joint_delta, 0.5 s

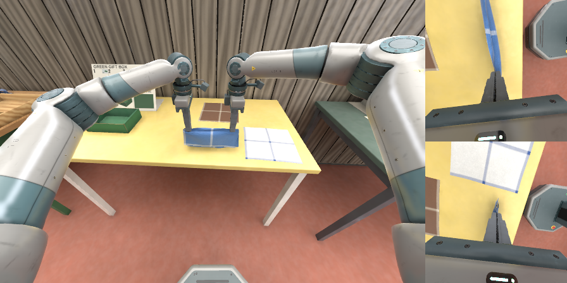R joints 111 21 -109 85 -70 81 -30, 661 -92 123, 0 0 -100, -100 1 0, 2. L joints 93 24 -80 85 92 -101 -29, 666 109 123, 1 0 -100, -100 2 -1, 2. Torso joints 555. Base. Head 0 41. Camera 140 0 508, 75 0 -66, 0 -100 0

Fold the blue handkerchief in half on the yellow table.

R461479493438483489462499 L475481489438470524447499 B500500500 E499500
